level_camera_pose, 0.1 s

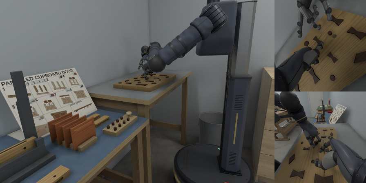R 91 198 1396, 46 77 -45, -69 -1 -72, 73, tips 15 24 125, 15 70 126, 4 154 102, -9 40 66, -21 39 60. L 100 250 1246, 21 96 -20, 69 -29 -66, 0, tips 65 -96 79, 20 -42 64, 5 -84 111, -10 -38 59, -24 -37 55. Base. Camera 1133, -1 27 96, 100 5 0
R523549599546577455431499428073t500500500i500500500m500500500r500500500l500500500 L525563562521596480569471434000t500500500i500500500m500500500r500500500l500500500 B500500500

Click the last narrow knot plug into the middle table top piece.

R523550599i501500500 L525563561521596480569471434000i500501500r500501501
